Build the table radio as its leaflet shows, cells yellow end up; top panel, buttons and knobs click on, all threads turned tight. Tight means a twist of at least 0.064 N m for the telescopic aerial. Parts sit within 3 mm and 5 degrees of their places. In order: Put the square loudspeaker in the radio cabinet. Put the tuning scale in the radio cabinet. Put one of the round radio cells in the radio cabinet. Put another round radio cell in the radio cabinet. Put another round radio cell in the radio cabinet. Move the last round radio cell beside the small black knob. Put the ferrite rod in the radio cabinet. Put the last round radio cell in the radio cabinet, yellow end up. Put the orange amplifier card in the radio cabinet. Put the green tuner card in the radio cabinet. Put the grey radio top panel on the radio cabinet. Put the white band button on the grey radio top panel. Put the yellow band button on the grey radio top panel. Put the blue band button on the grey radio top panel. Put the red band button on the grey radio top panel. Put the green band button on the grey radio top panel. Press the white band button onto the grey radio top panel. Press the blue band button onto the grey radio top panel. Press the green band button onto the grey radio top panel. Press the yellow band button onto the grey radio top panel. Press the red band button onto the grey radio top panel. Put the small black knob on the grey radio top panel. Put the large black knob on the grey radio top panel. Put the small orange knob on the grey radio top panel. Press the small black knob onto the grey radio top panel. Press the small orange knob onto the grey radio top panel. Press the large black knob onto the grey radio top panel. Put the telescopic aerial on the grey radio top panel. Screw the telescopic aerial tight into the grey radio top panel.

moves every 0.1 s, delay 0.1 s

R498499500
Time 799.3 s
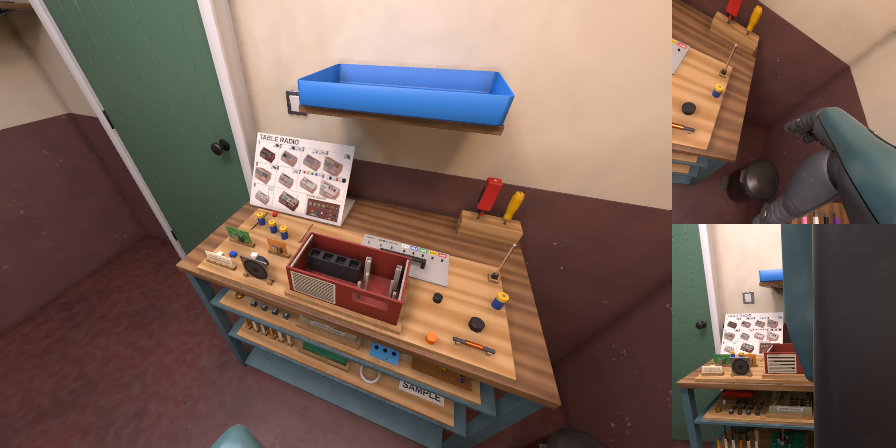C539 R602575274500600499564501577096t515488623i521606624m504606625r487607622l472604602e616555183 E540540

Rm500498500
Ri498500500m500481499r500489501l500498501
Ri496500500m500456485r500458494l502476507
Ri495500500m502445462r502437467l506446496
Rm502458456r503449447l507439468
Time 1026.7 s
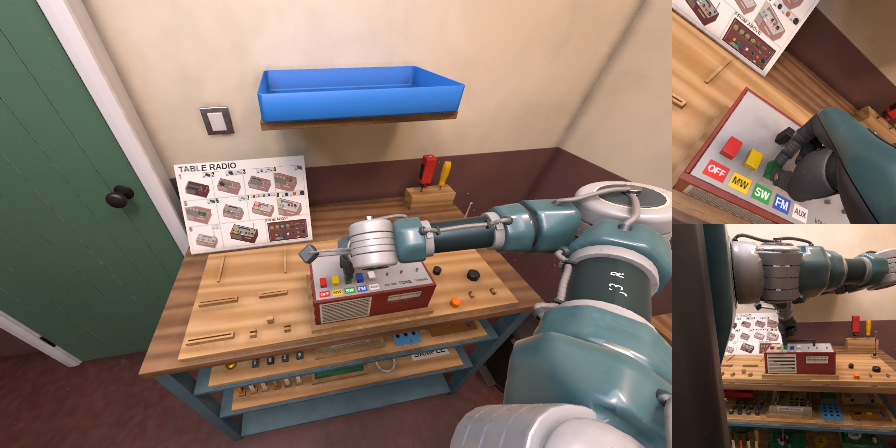C539 R507616345499600500485500599000t515540624i517554625m506544574r490540565l479539559e593552313 E469540

Rt500497501i500503501m500500501r500500502l500500501
R499499499r500500502l500500502
Rr500500502
R499499499500499500500r500500501l500500501
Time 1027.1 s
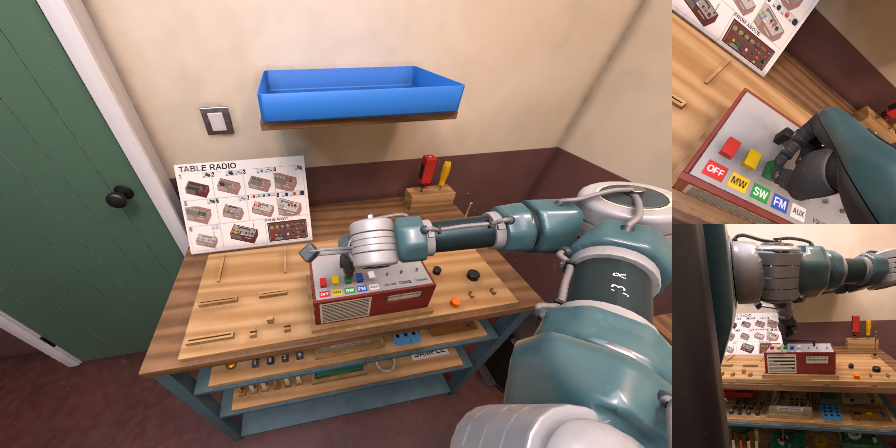C539 R507616345499600500485500599000t515539624i517555625m506544574r490540565l479539559e593552313 E469540

R500500499500498499500t500499500
R501501498
R500502498500499500500
R500503498
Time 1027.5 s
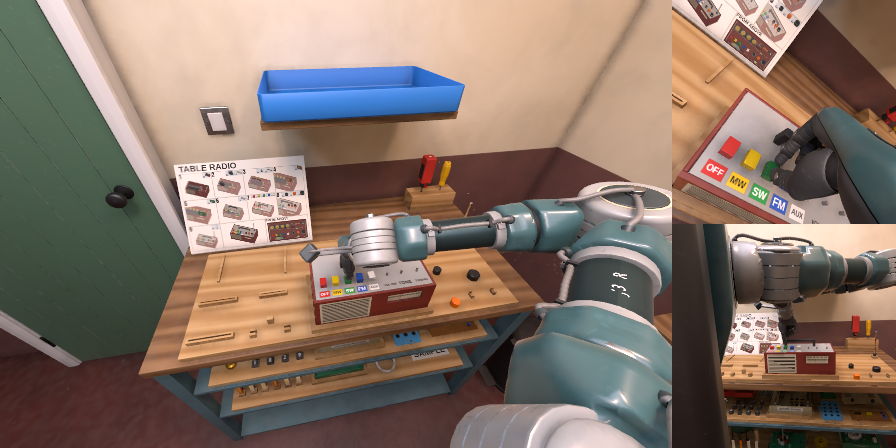C539 R507616345500600500483500599000t515538624i517556625m506544574r490540566l479539560e593552313 E469540

R500503499
R500503499500503500500
R499504499500504500500
R499510498500503499500
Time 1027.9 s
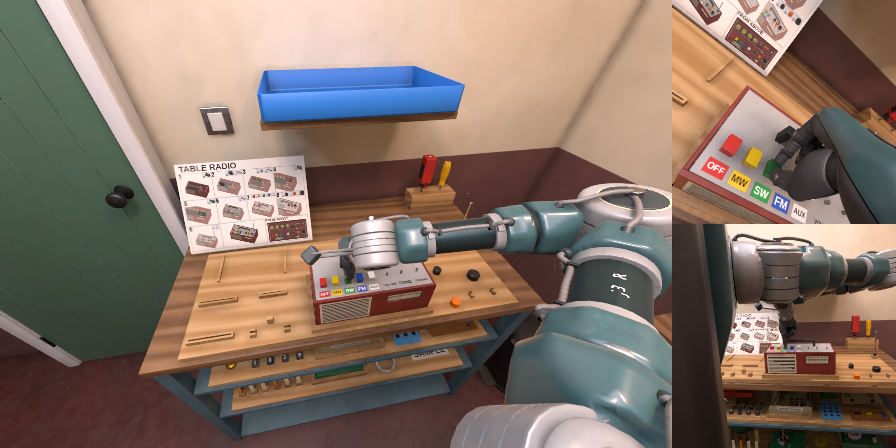C539 R507617345500600500485500599000t515538624i517556625m506544574r490540566l479539560e592552314 E469540

R500516498i499500501
R501517498
R501515498t501501500
R501506498i499502500
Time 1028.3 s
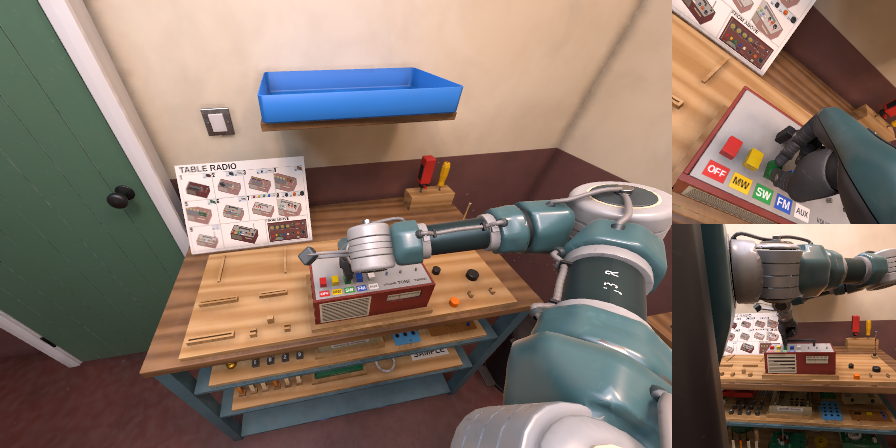C539 R507618346499600501487499599000t514537624i516555626m506544574r490540566l479539560e591553316 E469540

R498496498
R486494496499498500500
R474494494500496500500e479490517
R478498494i500499500
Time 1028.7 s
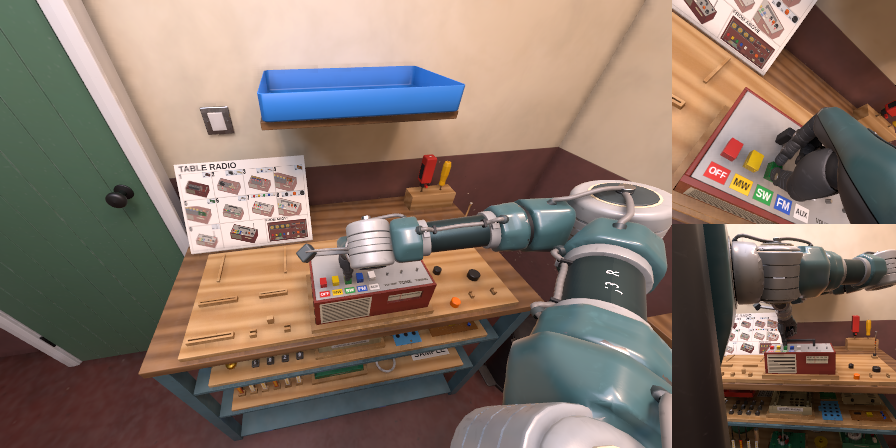C539 R503616344500600499485500599000t515538624i516557626m506544574r490540566l479539560e587551317 E469540

R490500497i500499500
R500502498
R501502498
R500503498500501500500
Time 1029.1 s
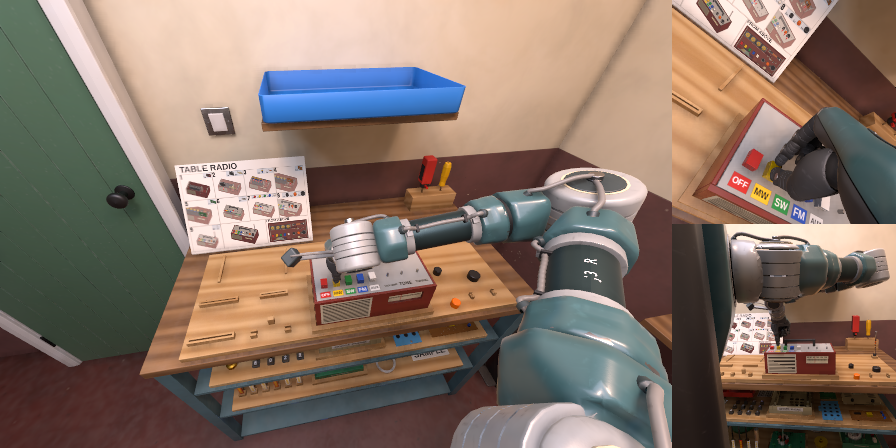C539 R500617344500600499484501599000t515538624i516556626m506544574r490540566l479539560e585550319 E469540

R499504499500502500500
R499510499500502500500
R500516499
R500517498i500501500
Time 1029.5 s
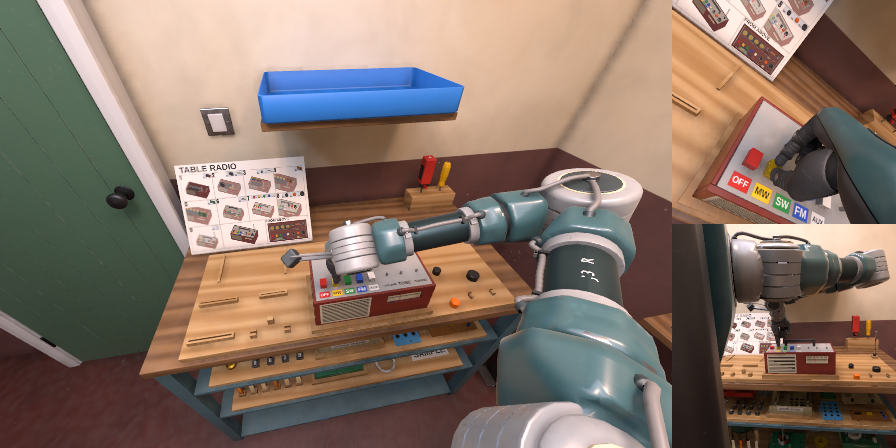C539 R499618344500600500486500599000t514537624i516555625m506544574r490540566l479539560e584551321 E469540

R500515498i500502500
R500505498
R497496498
R485493496499498499500
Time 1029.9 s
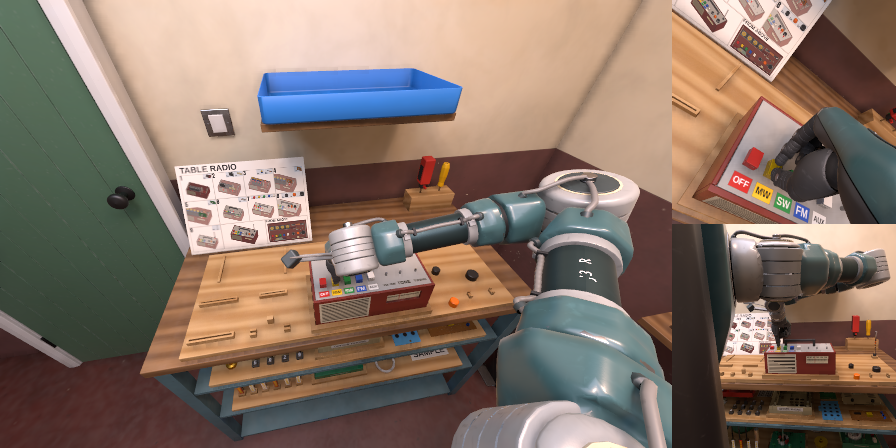C539 R500618344500600500486500599000t514538624i516556625m506544574r490540566l479539560e584551321 E469540

R474493494500497500500t501505499i500496499m500499499r500500499l500500499e477491514
R478497494t500499500i500499500m500499500r499500500l501500500
R491500497t500499500r499500500
R500502498i500502501m500500501r500500501
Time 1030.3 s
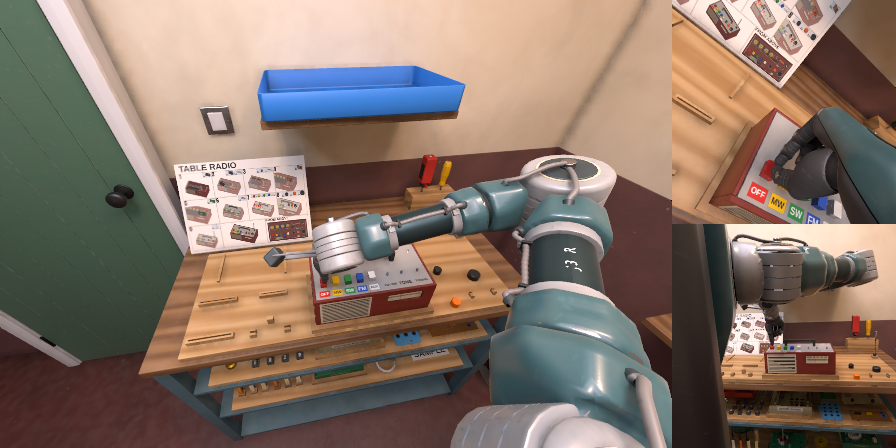C539 R492616342500600499483501599000t515539624i516555625m506543574r490540566l479539559e578547324 E469540

R502503498
R500503498
R499505499
R499510499
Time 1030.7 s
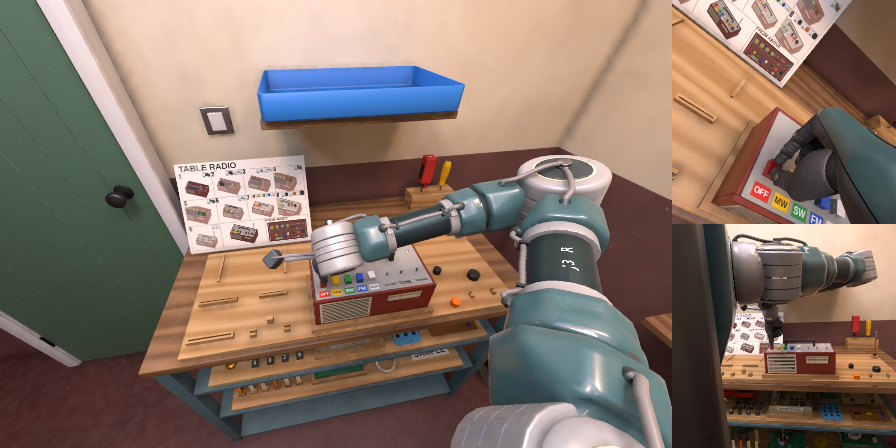C539 R492617342500600499483501599000t515538624i516556626m506543574r490540566l479539560e577548324 E469540

R500516499
R500517498
R500514498
R500505498
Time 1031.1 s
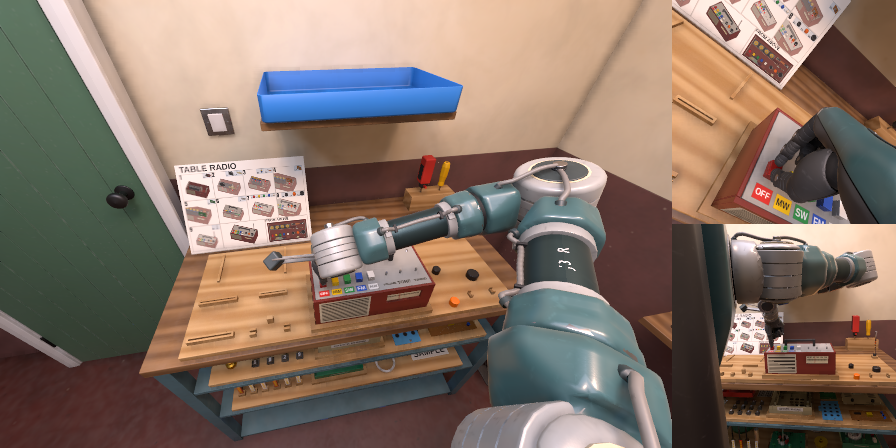C539 R492618344499600501483499599000t514537624i516555625m506543574r490540566l479539560e576549326 E469540

R500496498i500501500
R500492498t501501500
R500491498
R500493497
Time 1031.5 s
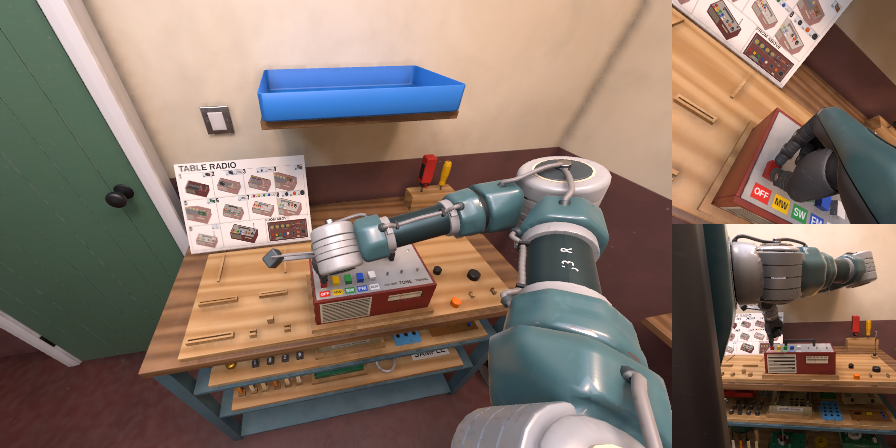C539 R493616342500600499483501599000t515538624i516556625m506543574r490540566l479539560e578548324 E469540

hold
R499499499
hold
hold
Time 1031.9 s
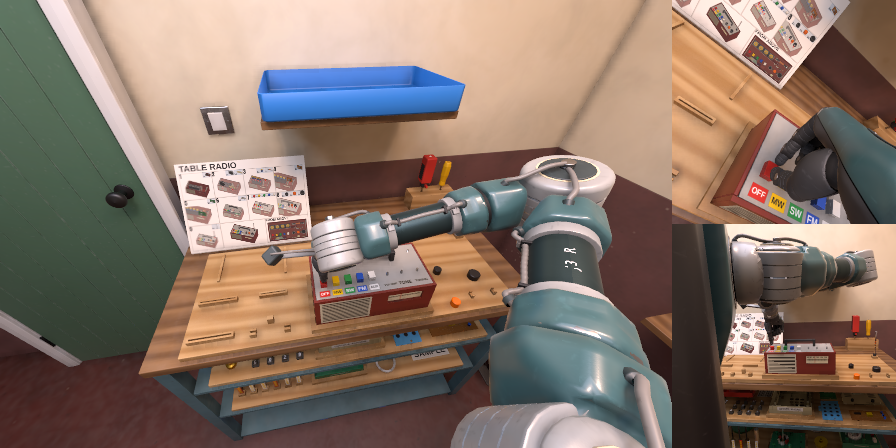C539 R492615342500600499483501599000t515538624i516556625m506543574r490540566l479539560e578548324 E469540

hold
R503488499500498500500t500493500i499506500
R509478502500497500500t500487500i499512500e517493488
R524475507501496500500t500484500i499515500
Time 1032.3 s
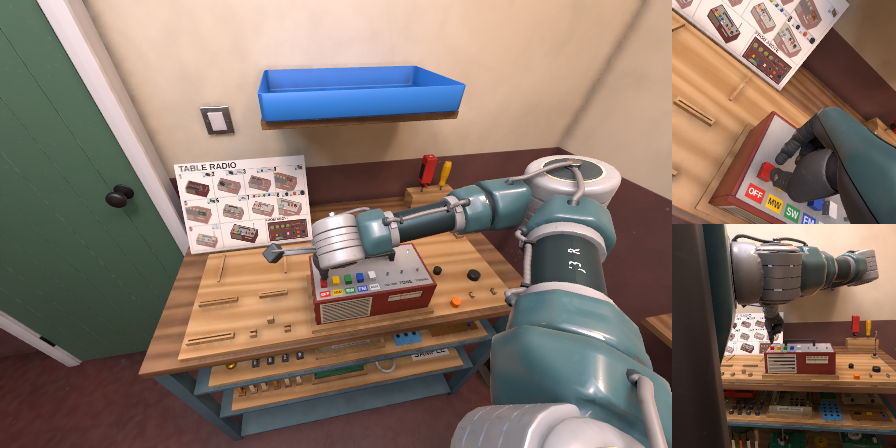C539 R494611343500600499481501598004t515533624i516561625m506543574r490540566l479539560e581547322 E469540

R538481512501495500500
R548490516500494500500
R551499518500493500500
R552504519500492500500
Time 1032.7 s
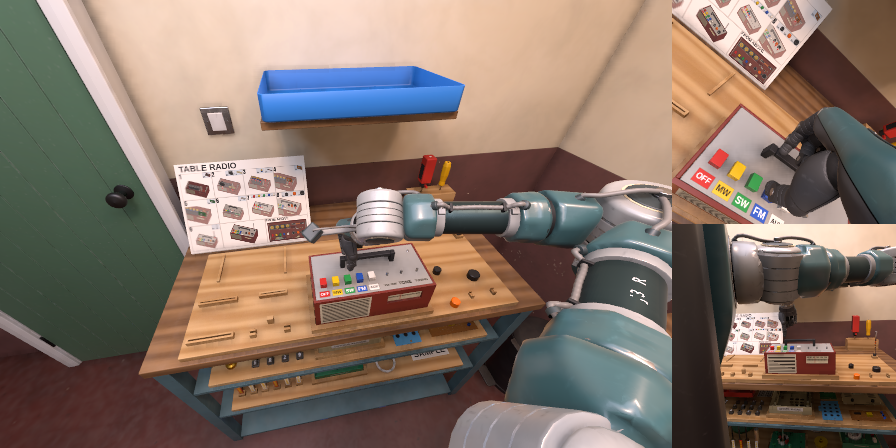C539 R512606350500600499473501596021t515522624i515572625m506543574r490540566l479539560e599553306 E469540

R551506518501492500500
R551506518501492500500
R552506518501491499500e520518460
R552505519500491499500e515517466
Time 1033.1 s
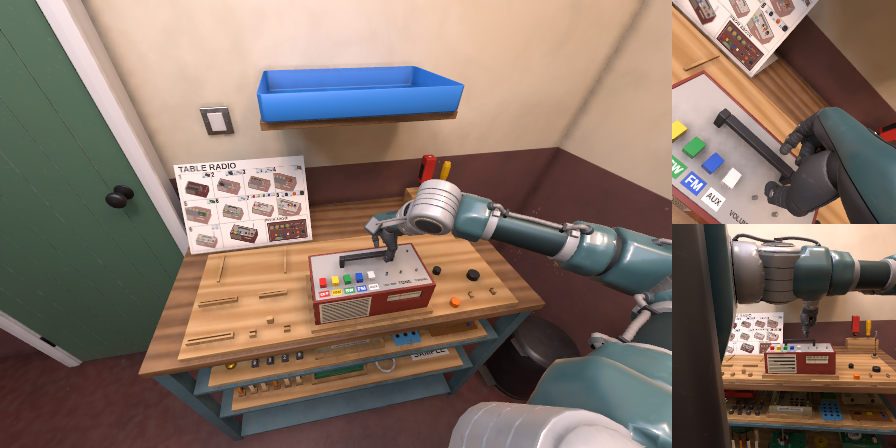C539 R533609358500600500462500592021t515521624i515572625m506543574r490540566l479539560e611561288 E469540

R552505518500491500500e511514471
R552505518501491500500e507511477
R552507518501491499500e505508483
R550509518501492499500e503506489
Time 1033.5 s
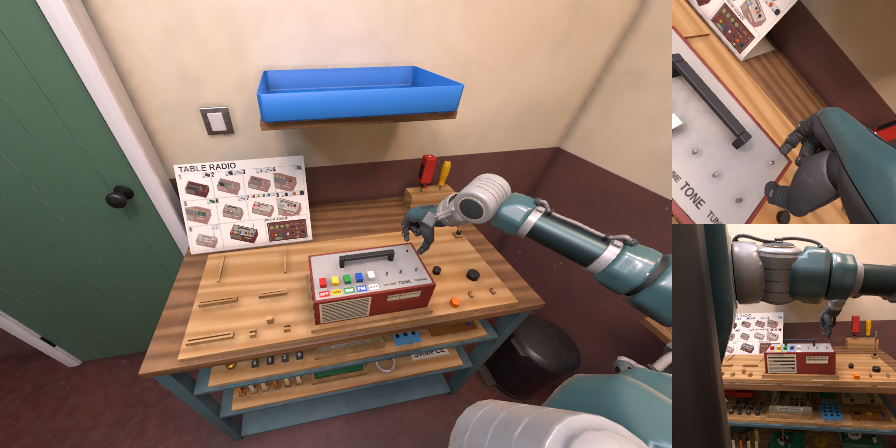C539 R554611366500600500450500587021t515521624i515572625m506543574r490540566l479539560e614566278 E469540

R549515517500492499500e501505495
R544524515500492499500
R538533513501492499500
R527541509501493499500
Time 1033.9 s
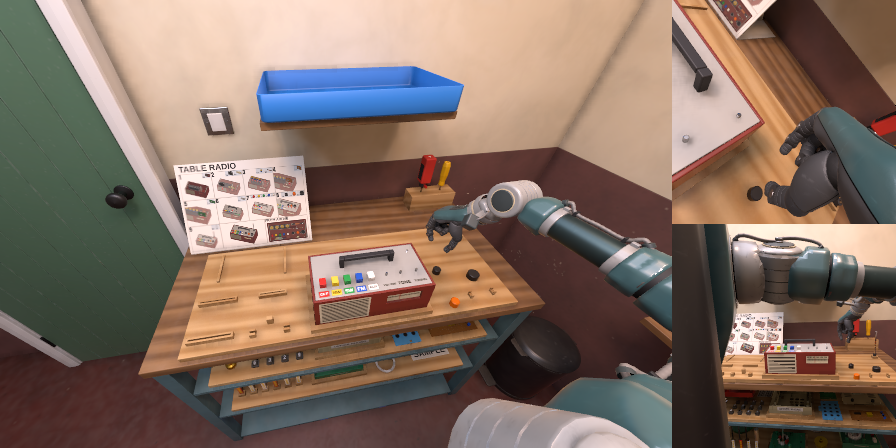C539 R573621373500600499441501581021t515521624i515572625m506543574r490540566l479539560e614567278 E469540

R517544506501494500500
R508539502501496500500
R503529500501498499500
R500516499500499499500
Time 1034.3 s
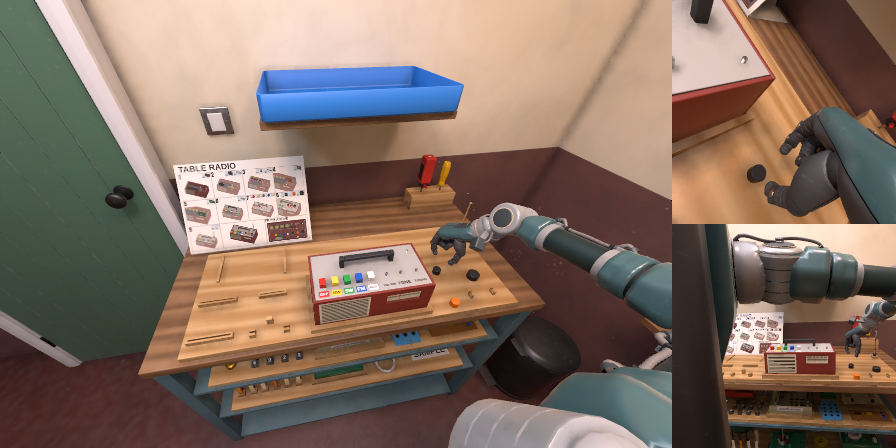C539 R578637375500600500436500577021t515521624i515572625m506543574r490540566l479539560e613566281 E469540

R499507498
hold
R499500498
hold
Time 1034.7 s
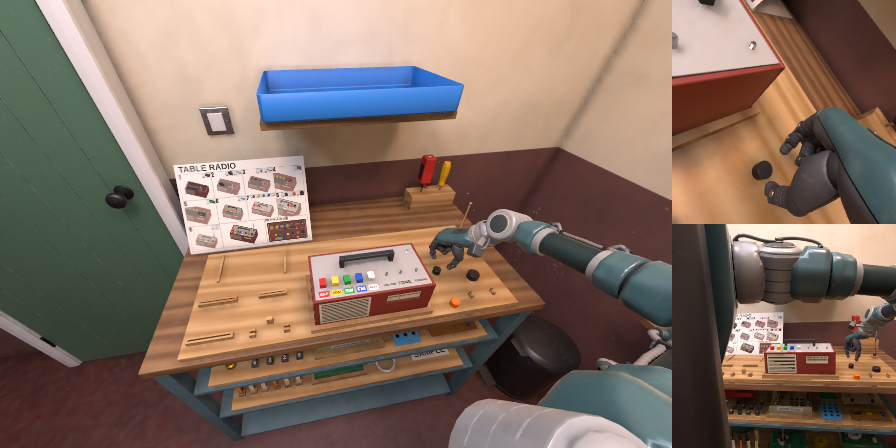C539 R578639375500600500436500577021t515521624i515572625m506543574r490540566l479539560e613566282 E469540

hold
R497508499500499500500e498492507
R496516499e496489513
R497520499e495489514
R498517499e495493513
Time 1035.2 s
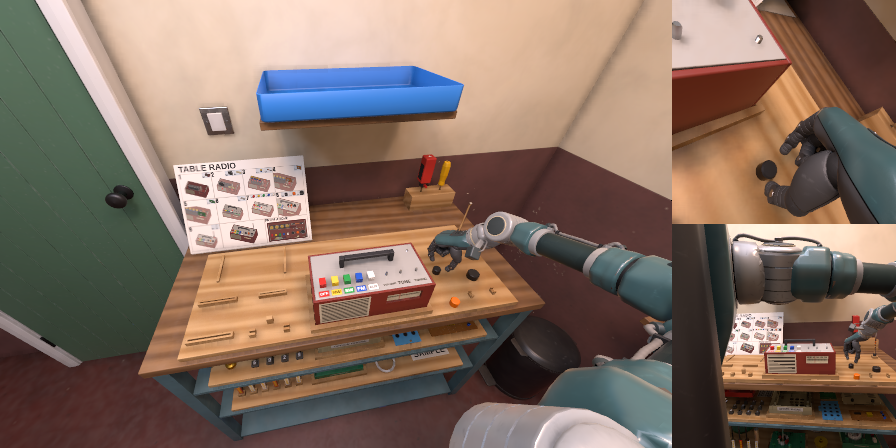C539 R577643375500600499435501576021t515521624i515572625m506543574r490540566l479539560e611562286 E469540

R499512498500500500500e496495510
R499506498
hold
R499499498
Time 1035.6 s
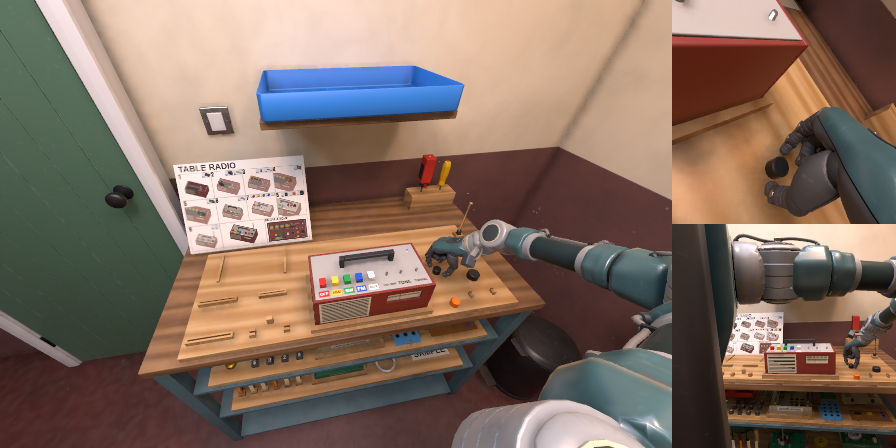C539 R577648375500600499435501576021t515521624i515572625m506543574r490540566l479539560e610561288 E469540

R499499498
hold
Rt500503500i500498500
Rt500505500i500495500
hold
Rt500504500i500495500
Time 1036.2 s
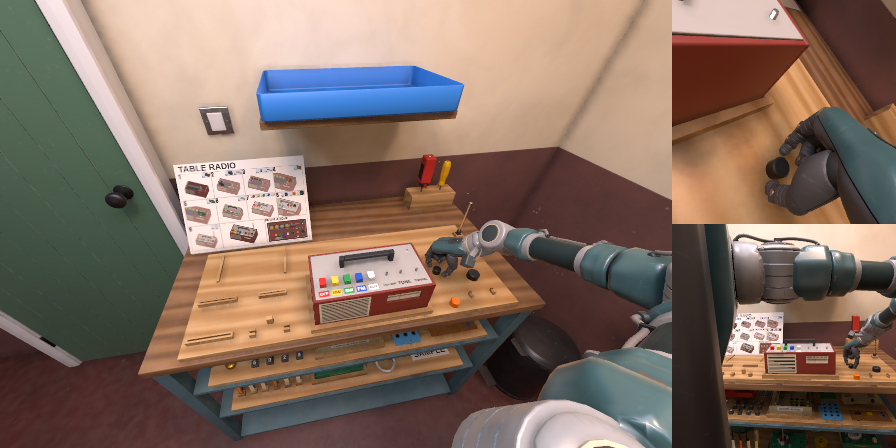C539 R577648375500600499435501576017t515524624i515569625m506543574r490540566l479539560e610561288 E469540

Rt500503500i500495500
Rt500503500i500495500
Rt500503500i500495500
Rt499500500i500499500
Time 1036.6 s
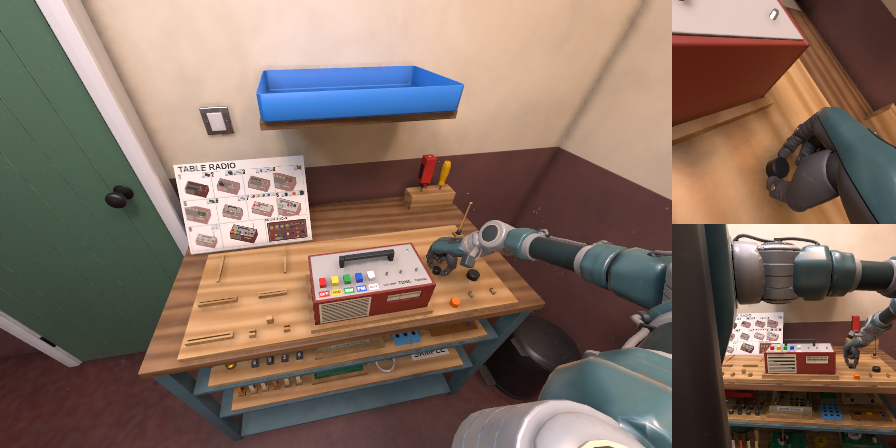C539 R577648375500600499435501576011t515527624i515564626m506543574r490540566l479539560e610561288 E469540

Rt500505499i501495498m500500499r500500499l500500499
Rt501509498i502491497m500500497r500500497l500500497
R499497498t501511497i501490497
R499487498t501511497m500500497r500500497l501500497
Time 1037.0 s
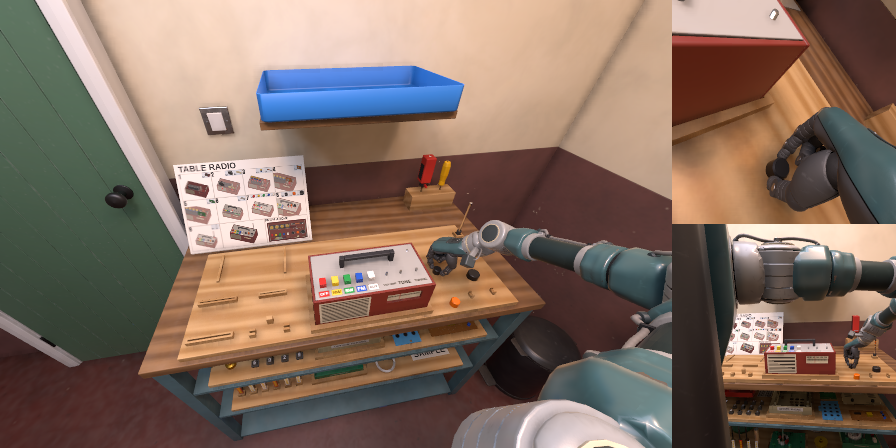C539 R577648375500600499435501576010t515528624i516562625m507543572r490540565l479539558e610561288 E469540

R497474497t501511497i501490497m500500497r500500497l501501497e505495491
R491460494m500500497r500500497e506497487
R485451490i502489497m500500497r500500497l500500498e508498481
R477448487500500501500m500500497r500500497l500500498
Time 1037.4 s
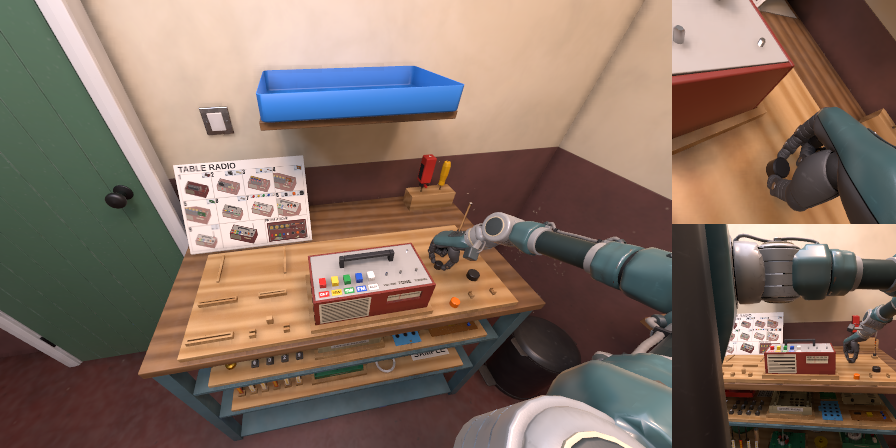C539 R575637374500600499435501576009t515529624i515563625m507544569r490540561l479540555e613560282 E469540

R472453483
R466457481m500500497r500501497l500501498
R463461480
R460463479m500500497
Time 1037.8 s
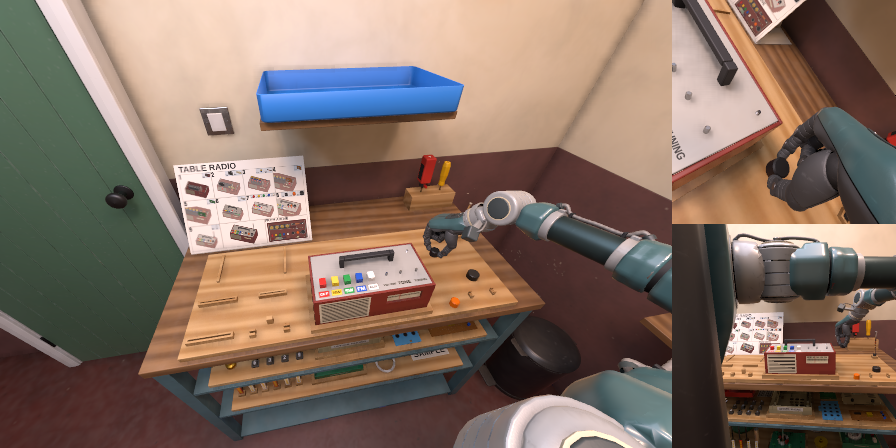C539 R563618367500600500435500576009t515529624i516563625m507544566r490540558l479540552e615559277 E469540

R460464478
R459465477m500501498r499501499l500501499e499502503
R459467477e498502507
R457477476e496500511
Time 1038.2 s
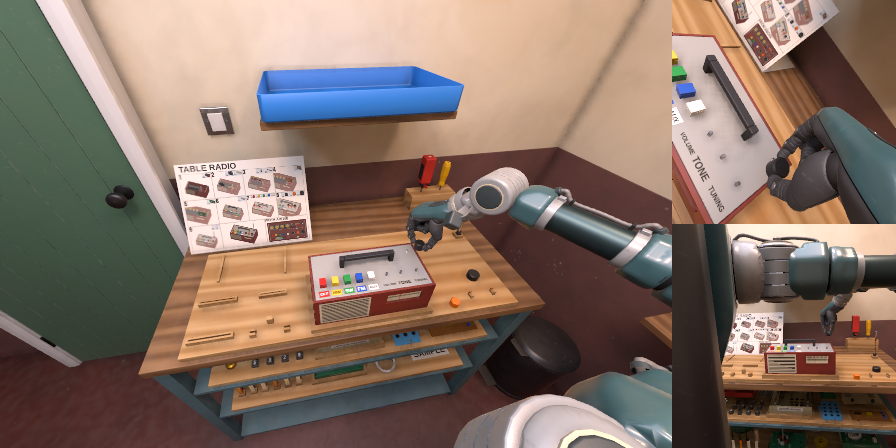C539 R547603358500600500435500576009t515529624i516563625m507544563r490541557l478541551e615559278 E469540

R456492476r500502499e496498513
R466517482
R480537489
R492540494
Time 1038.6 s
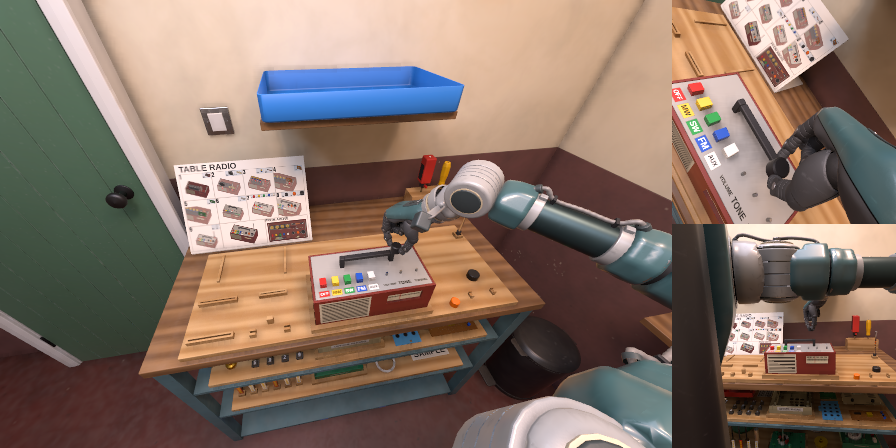C539 R532604351500600499435501576010t515529624i516563625m507545563r490543556l478542551e614558283 E469540

R497530497
R499517498
R500508499
hold
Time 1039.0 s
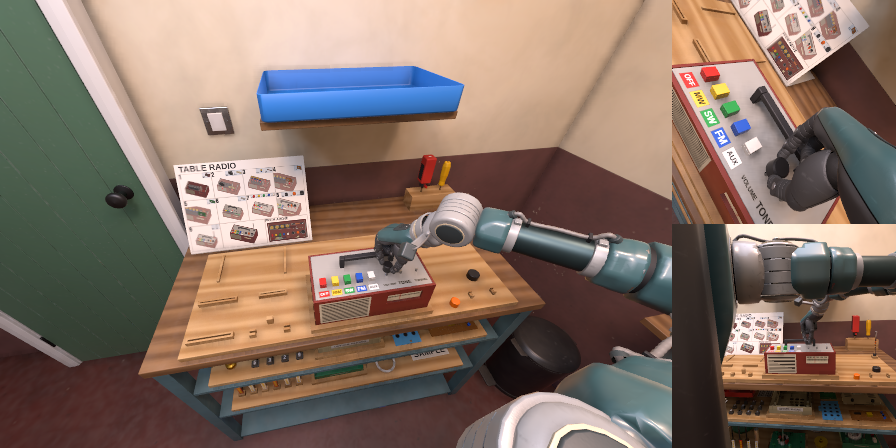C539 R531615350500600499435500576010t515529624i516563625m507545563r490543556l478542551e613557283 E469540

hold
hold
R500502499
R500505498501501501500
R500506498
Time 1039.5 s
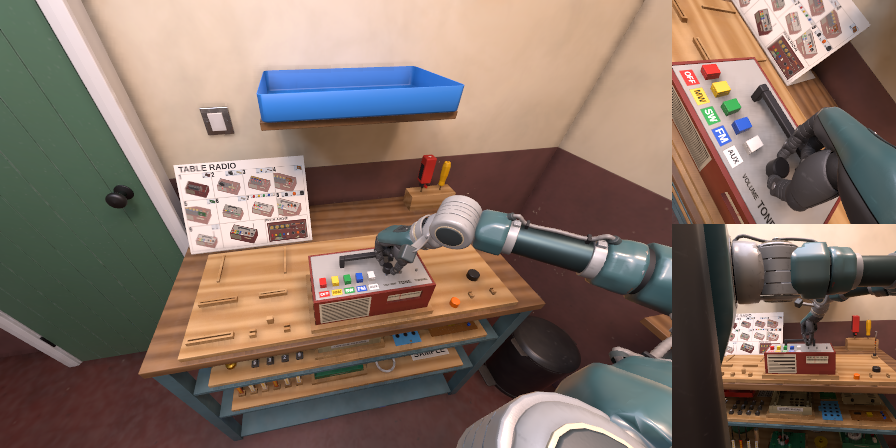C539 R531616350499600499435500576010t515529624i516563625m507545563r490543556l478542551e613557283 E469540

R499505498
R499504499t502511497
R499504499
R500503499
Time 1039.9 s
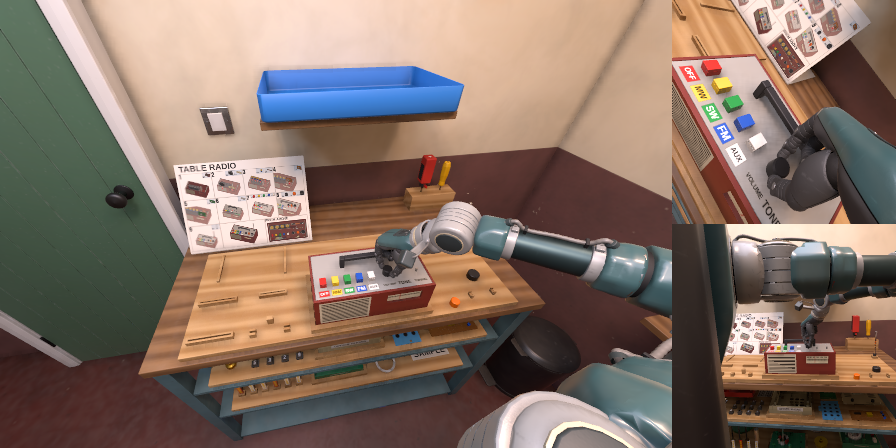C539 R531618350499600500436499577010t515529624i516563625m507545563r490543556l478542551e613557283 E469540

hold
hold
hold
Rt501505499i501495499
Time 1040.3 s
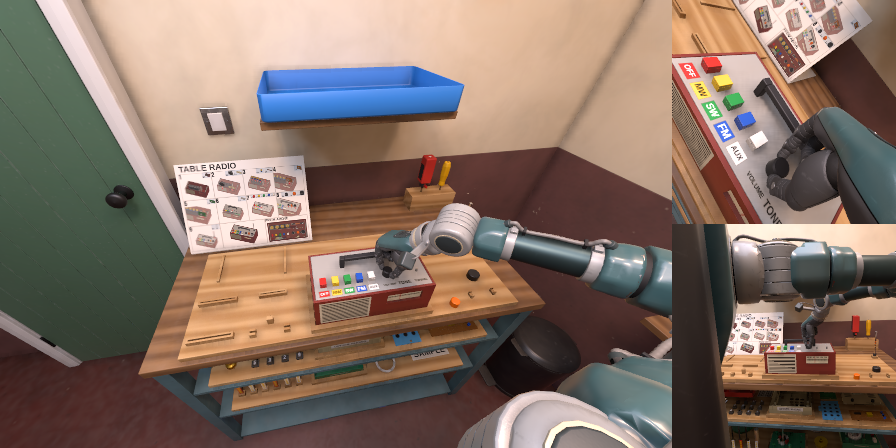C539 R531619350499600500436499577010t516529624i516563625m507545563r490543556l478542551e613557283 E469540

Rt499500500i500499500
Rt500499500i500501500
Rt500498500i500501500
Rt500498500i500502500
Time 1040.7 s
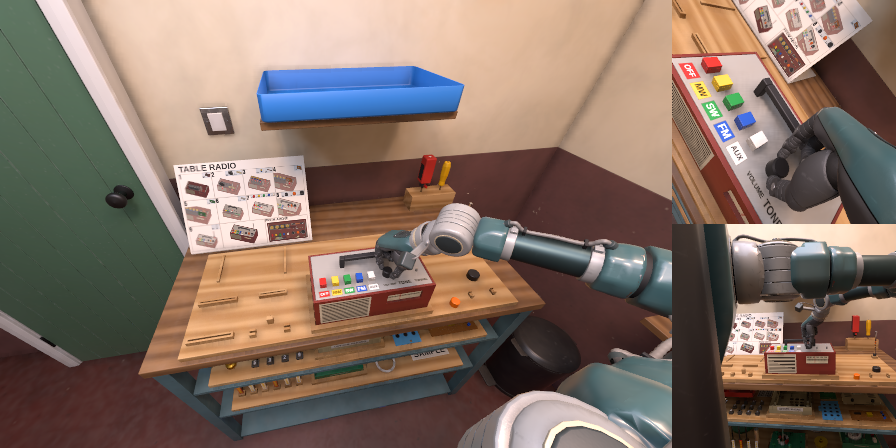C539 R531619350499600500436499577012t516527624i516564626m507545563r490543556l478542551e613557283 E469540

Rt500497500i500503500
Rt500497500i500504500
Rt500498500i500504500m500499505r500499502l500499501
Rm500499506r500498506l501498506
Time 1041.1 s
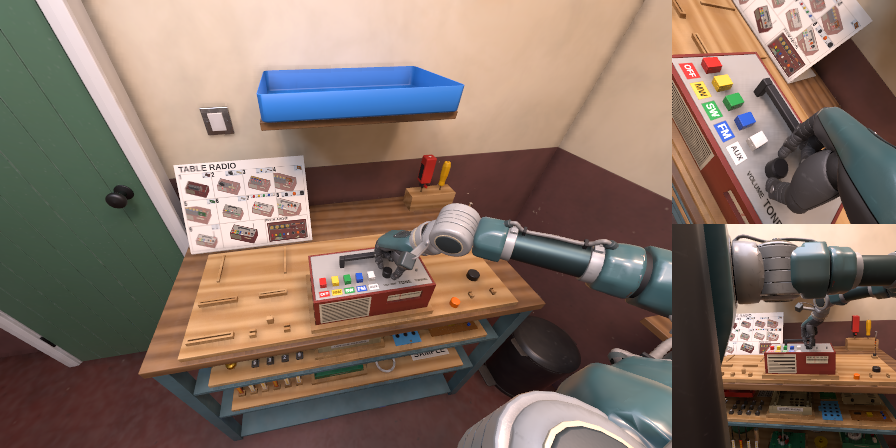C539 R531619350499600500436499577017t516524624i516568626m507545563r490543556l478542551e613557283 E469540

Ri499502500m500500506r500499505l500499504
R499493499m499500506r500499503l500499503
R500482499m499500505r500498504l500500502
R509472501500501500500m500500502
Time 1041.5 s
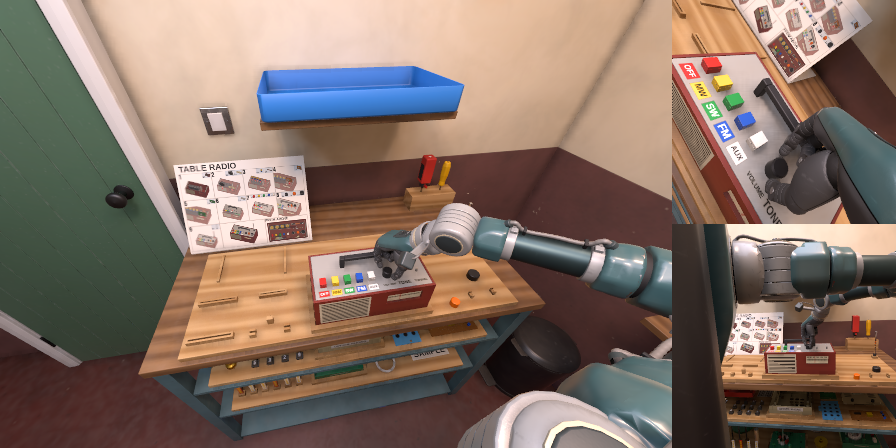C539 R531617350499600500436499577018t516524624i515571626m506544571r490541561l478540555e613557282 E469540

R523469505500503500500m500500502e506504482
R536479509500504499500m500500502r500500502l500500502e508506477
R545497511500505499500e506505478
R549513513500505500500r500501501e506503477
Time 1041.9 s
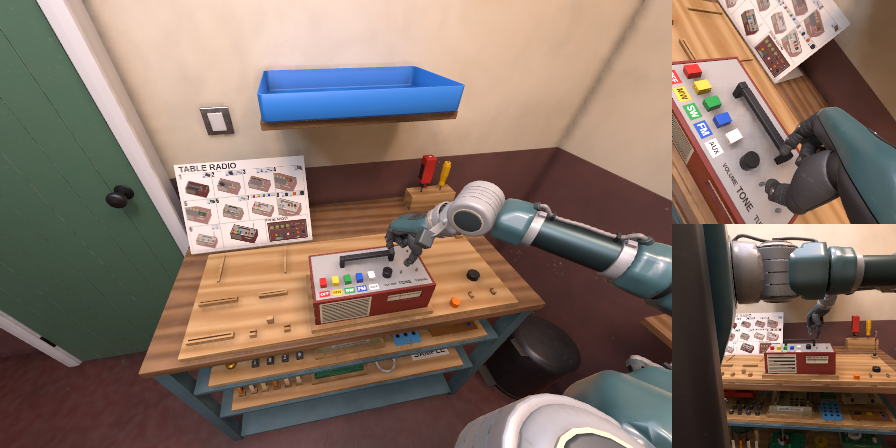C539 R542608353499600500439499579018t516524624i515571626m506543574r490539565l478540558e616559275 E469540

R549522513500505500500r500501501l501500501e505502480
R547524512500505499500e503501486
R547526512500506499500e502501490
R547525512500506499500l500499501e501502494
